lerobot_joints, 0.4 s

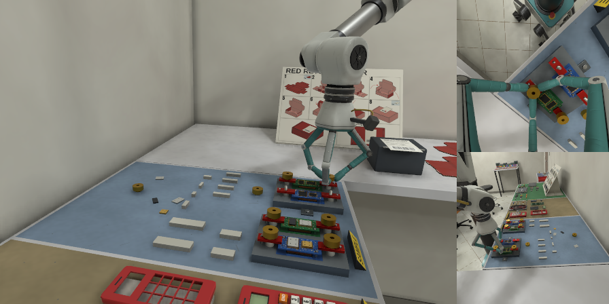R joints 44 91 -85 127 -117 58 -152, 225 -362 11, 0 0 -100, 96 28 0, 19, tips 0 -15 167, 15 8 166, -14 8 167. Torso joints 493. Base. Camera 308 315 298, 21 -93 -30, -97 -22 2
{"j1.pos": 43.5, "j2.pos": 90.9, "j3.pos": -84.7, "j4.pos": 126.8, "j5.pos": -117.2, "j6.pos": 57.9, "j7.pos": -152.5, "grip.pos": 11, "thumb_x.pos": 0.0, "thumb_y.pos": -15.4, "thumb_z.pos": 166.9, "index_x.pos": 14.6, "index_y.pos": 8.3, "index_z.pos": 166.4, "middle_x.pos": -13.9, "middle_y.pos": 7.8, "middle_z.pos": 166.8, "t1.pos": 493.0, "forward.pos": 0.0, "left.pos": 0.0, "turn_left.pos": 0.0}

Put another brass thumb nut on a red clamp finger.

{"j1.pos": 42.6, "j2.pos": 91.0, "j3.pos": -84.0, "j4.pos": 126.8, "j5.pos": -117.2, "j6.pos": 57.5, "j7.pos": -114.3, "grip.pos": 2, "thumb_x.pos": 0.0, "thumb_y.pos": -10.9, "thumb_z.pos": 164.9, "index_x.pos": 7.6, "index_y.pos": 5.3, "index_z.pos": 162.4, "middle_x.pos": -7.8, "middle_y.pos": 4.9, "middle_z.pos": 163.8, "t1.pos": 492.9, "forward.pos": 0.0, "left.pos": 0.0, "turn_left.pos": 0.0}
